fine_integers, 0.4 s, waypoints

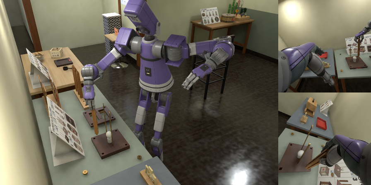R 513 -136 290, -1 -1 -100, 80 59 -1, 18, tips 16 30 124, 24 62 125, 6 63 125, -10 43 56. L 288 400 490, 17 -38 -91, -95 20 -26, 96, tips 15 12 123, 21 -106 124, 4 -106 125, -13 -107 122. Base. Camera 1375 747 1095, -73 -45 -51, -52 85 -2
51259,-13635,28993,-14138,-28000,140,1792,1556,2976,12437,2446,6219,12549,643,6319,12491,-1001,4276,5554,28825,40024,48970,18213,-23485,6292,9600,1509,1205,12307,2106,-10568,12422,399,-10622,12529,-1251,-10690,12154,0,0,0

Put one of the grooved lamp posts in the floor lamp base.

58480,-3848,28397,-10336,-29648,-76,299,1841,4892,11828,2244,5127,12173,589,5665,12231,-997,4196,5601,28783,40056,48983,18204,-23480,6316,9600,1509,1205,12307,2108,-10568,12423,402,-10622,12529,-1249,-10690,12154,4,7,1
